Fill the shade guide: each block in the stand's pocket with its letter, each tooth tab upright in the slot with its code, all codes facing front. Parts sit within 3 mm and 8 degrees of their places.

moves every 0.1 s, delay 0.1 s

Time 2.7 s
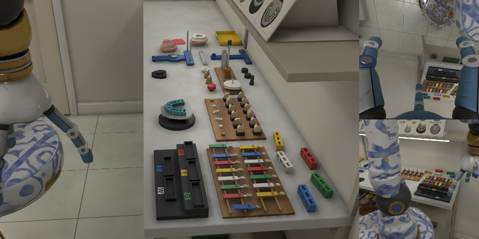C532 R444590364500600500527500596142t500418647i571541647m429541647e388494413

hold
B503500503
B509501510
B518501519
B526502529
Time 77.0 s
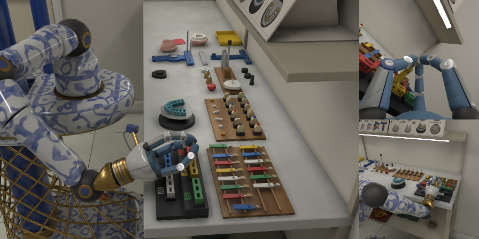C532 R507621422591462515498461408007t500487646i509505645m490506646e396590442

hold
hold
hold
R500504500t500501500m500499500
R500507500t500499500m501500500
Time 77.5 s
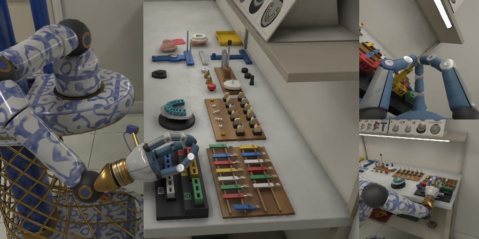C532 R507622422591462515498461408007t500487646i509505645m490506646e396591442

R500507500i501501500m499501500
R500505501t500498500i502501500m498501500
Rt500498500i503502500m497501500
Rt500498500
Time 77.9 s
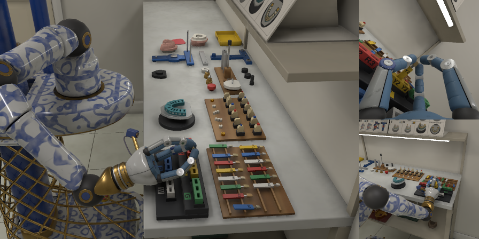C532 R507624422591462515498461408011t500485646i510506645m488507646e397593441

Ri503502501m498501500
Rt500499500i503502501m498501500
Ri503502501
R496500499t500499500i502501501
R492498498500500501500
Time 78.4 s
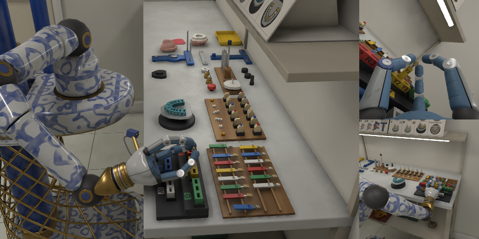C532 R506624422591462515498461408017t500483646i514508646m485508646e396593442

R495489498499499505500
R501480499498498510500t500501500i499499500m501499500
R512478499497497518500t500503499i497498498m504498498
R523482499496497525500t500501500i499500500m501499500
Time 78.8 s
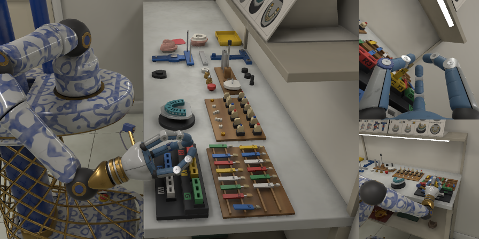C532 R506619422595472517504459409017t500483646i514508646m486508646e396578443

R535491500495497530500t500502499i497499499m503499499
R543499502494497532500t500504498i494497497m506497497
R547505502493498534500t500500501i500499500m501500500
R547509502492501534500t500502500i498498499m503498499
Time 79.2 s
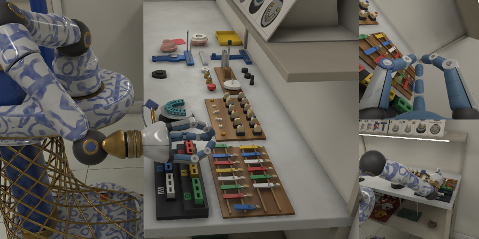C532 R521618422596516523527460413008t500487645i510506644m490506644e415554449

R546512503491503534500t500505498i495497497m505497497
R545515503491505534500t500498501i503502502m496502502
R545518503492507534500m495503503
R544521503493508533500
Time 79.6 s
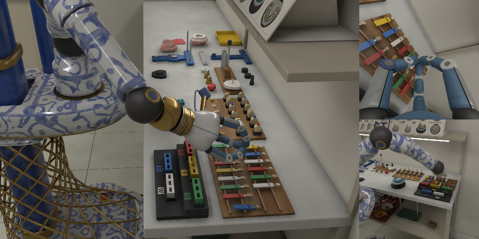C532 R540625423577561515542467416007t500488645i509505644m491506644e445543462

R540523503493509530500
R535524502494509527500
R527521502495507521500
R519518502496505515500
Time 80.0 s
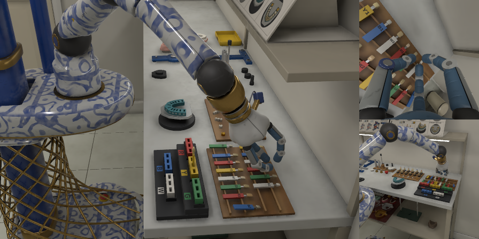C532 R555635423548588503544479413015t500484647i513508646m487508647e472551474

R509511501497503508500
hold
hold
R500501500500500501500
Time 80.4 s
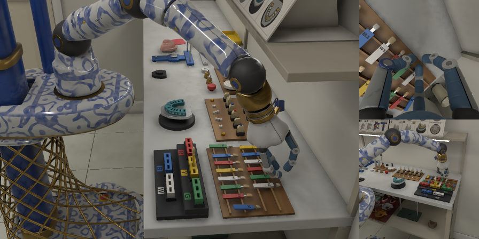C532 R559639424539592499543481412015t500484647i513508646m487508647e477555476

R500501500
hold
hold
hold
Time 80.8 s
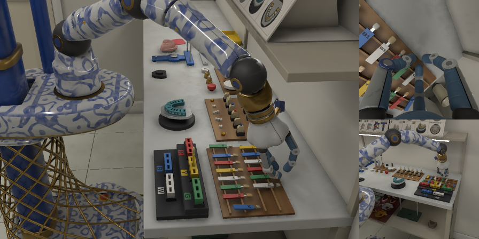C532 R559639424538592499543481412015t500484647i513508646m487508647e478555476

R499504501500500503500
R498508501501500505500
R499510501501500505500
R499510500500500503500
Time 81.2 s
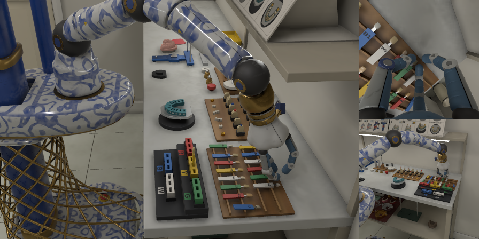C532 R558642424533594500544484412015t500484647i513508646m487508647e480559476

R500506500
hold
Rt500503500i498499500m502498500
Rt500505500i496498500m504497500
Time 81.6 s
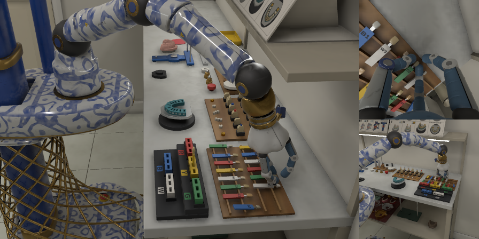C532 R558643424532595499544484412014t500485647i513507646m487508647e480559476

Rt500503500i498499500m502499500
Rt500502499i497498498m504498498
R500501500
Rt500503499i497498499m504496498
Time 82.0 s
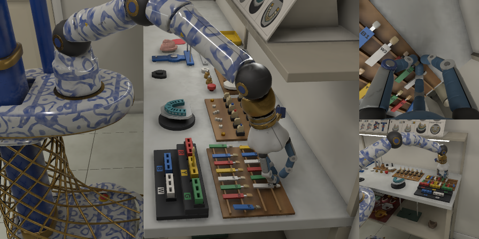C532 R558643424532595499544484412007t500488646i509505645m490507646e480560476

hold
hold
hold
R498495499500499499500
R496490498501497497500
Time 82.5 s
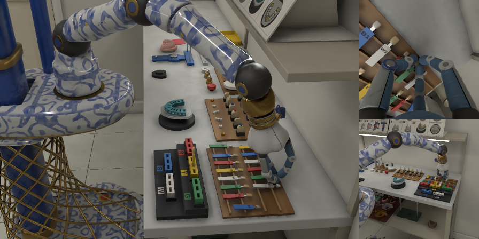C532 R558643424532595499544484412006t500488647i507504645m490507647e480559476

R492487496502495493500
R487488494502492490500m502496498
R483488492503490488500
R481488492504489486500
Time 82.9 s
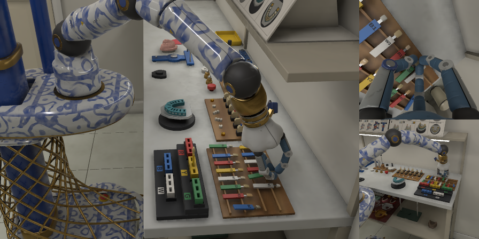C532 R554638422542591505550481416006t500488647i507504645m490507647e471553471

R481487491505489484500
R481487491506489484500
R480488491506490484500
R480489491507491483500
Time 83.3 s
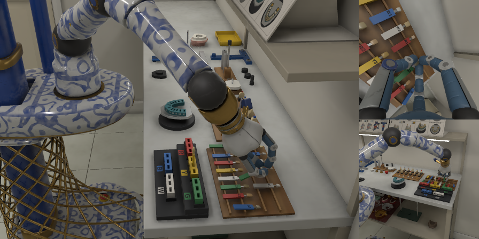C532 R547633419559578518558474423006t500488647i507504645m489506647e456551461

R480488490508492482500
R480489489508493482500
R479490490508494482500
R479491490508496482500
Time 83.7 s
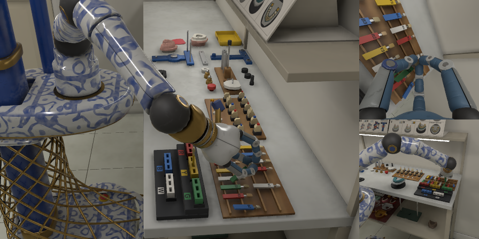C532 R539627415574559532558466426006t500488647i507504645m489506647e443557451

R479491490508498481500
R479492491509499481500
R479493491509501481500
R479494491508502481500
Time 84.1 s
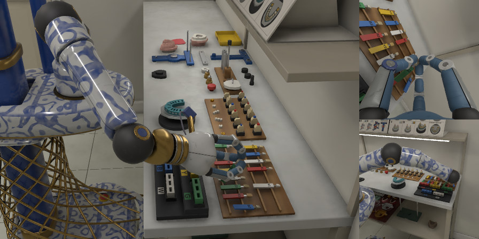C532 R530622412586533539550460423006t500488647i507504645m489506647e431565445

R479494492508504482500
R480495492508506482500
R481497492507507482500
R481498492506508482500
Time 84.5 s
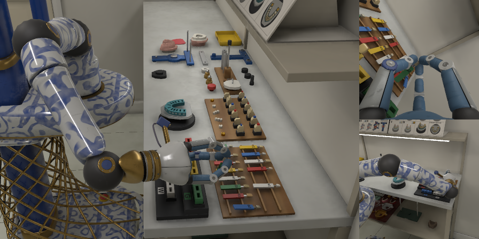C532 R522619408594506534533458416006t500488647i507504645m489506647e420574441

R481498493506509483500
R481499494506510484500
R482500494504510484500
R484502494503509485500
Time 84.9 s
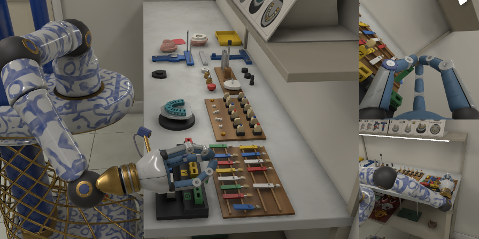C532 R514618404596480520511459409006t500488647i507504645m489506647e409583440

R487502496503508488500
R490502498502506492500
R494501498501503496500
R498501499500501498500
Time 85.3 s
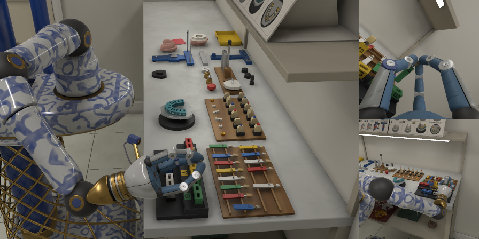C532 R508618402593466509495461408006t500488647i507504645m489506647e404589440

hold
hold
R501501501501501501500
R501502502501502501500
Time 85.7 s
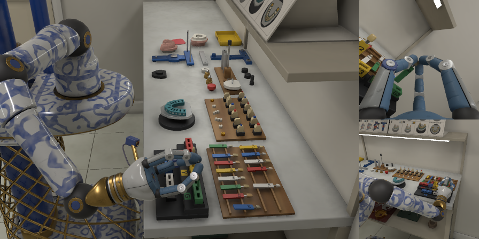C532 R508618402593465509494461408006t500488647i507504645m489506647e403589440

R500503502501503501500
R500503502501503501500
R500503501501502501500
R500502500
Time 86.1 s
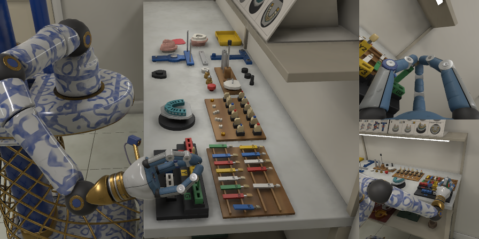C532 R508620403594466504491463408006t500488647i507504645m489506647e402589440

R500502500
R501502501
R501503500
R500503500
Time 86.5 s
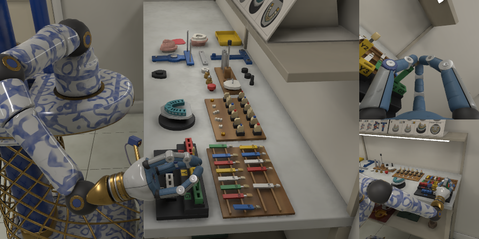C532 R508621403594466504491463408006t500488647i507504645m489506647e402590440

hold
hold
hold
R500495500
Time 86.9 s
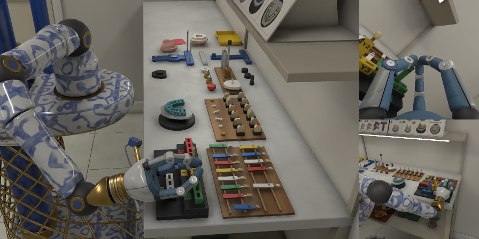C532 R508621403594466504491463408005t500488647i507504645m490507646e402590440

R500490500
R500491500
hold
hold
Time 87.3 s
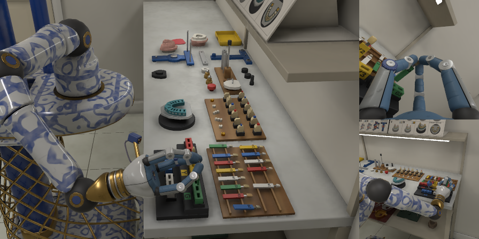C532 R508618403594466504491463407006t500488647i507504645m490507647e401588441

hold
R500501500498501500500
R500502500497501501500
R500503500497501501500
R500503500497501501500
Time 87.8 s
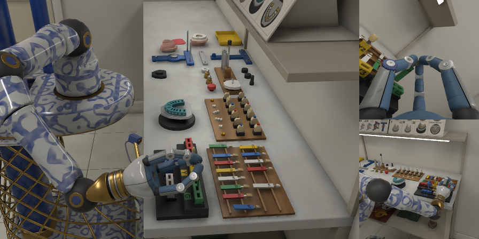C532 R508619403594467504490460409006t500488647i507504645m490507647e401588441

R500503500498501500500
R500503500
R500503500
R500502500
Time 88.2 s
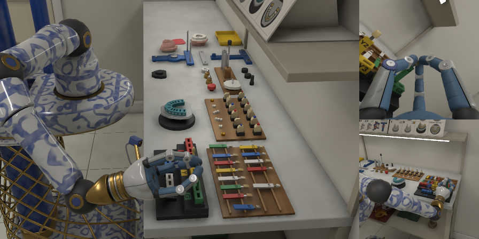C532 R508621403594467504489458410006t500488647i507504645m490507647e401589440

R500502500
R500502500
hold
hold
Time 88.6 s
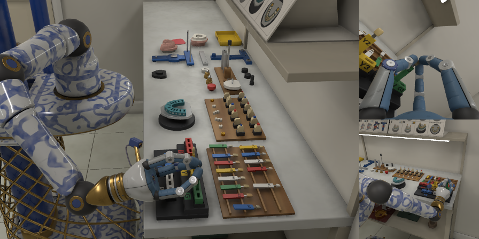C532 R508621402594467504489458410006t500488647i507504645m490507647e402590440

hold
R500504500t500501499m501498499
R500508500t500499500m501500500
R501508500i501501500m499500500
R500505500t500499500i502501500m498501500
Rt500498500i503502500m498501500
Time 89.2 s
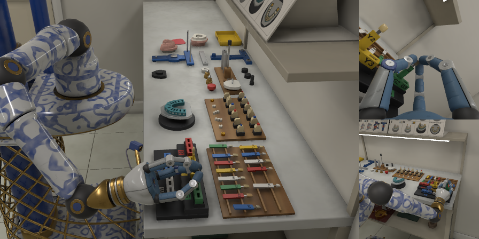C532 R509624402594467504489458410007t500487647i508504645m489507647e402592440

Rt500497500i503502500m497501500
Rt500496500i504502501m497501500
Ri504502501
Rt500499500i504502501
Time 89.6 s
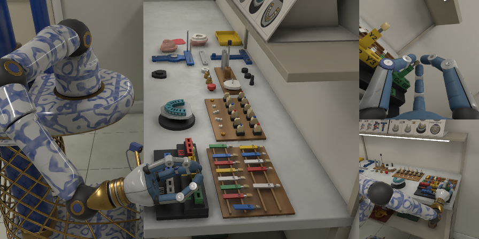C532 R508624402594467504489458410015t500483647i511506645m486508647e402592440

R496500500
R492498500500500501500
R493489500499499504500
R500480500499498508500t500502500i499500501m501499500
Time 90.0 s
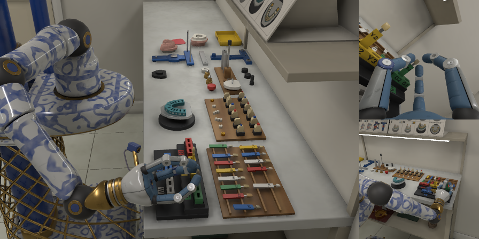C532 R506624402595468504490458410018t500483647i514508646m485509647e400589441

R511477502498497516500t500504499i496498499m505497498
R523478505497495523500t500501500i499500500m501499500
R537485512497494528500
R548493518496495531500t500499500
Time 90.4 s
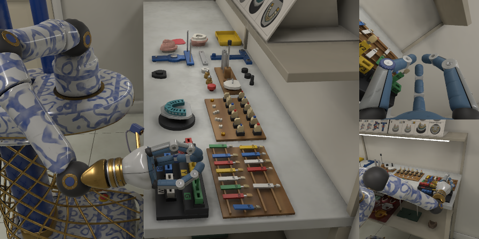C532 R513616404599494510506455411013t500485647i512507646m488507646e408566444

R550503523495497533500
R546511526495499533500
R542517527495501533500
R540521527495503533500
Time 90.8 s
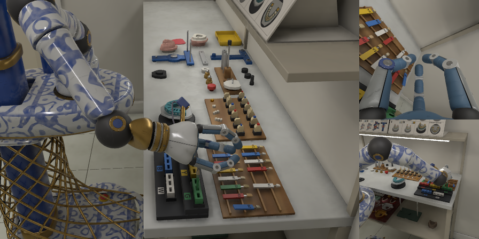C532 R533620414591540514531459414015t500484646i513508646m486507647e431547454

R539524527495504533500
R538526527495506532500
R536525524496507529500
R531521521496507525500
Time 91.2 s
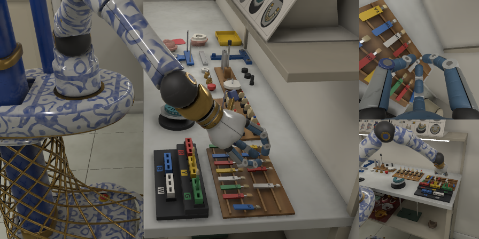C532 R549632425564577506542471414015t500484646i513508646m486507647e460543471

R523518516497505520500
R516514512498504515500
R508508506499503508500
R502503503499501503500
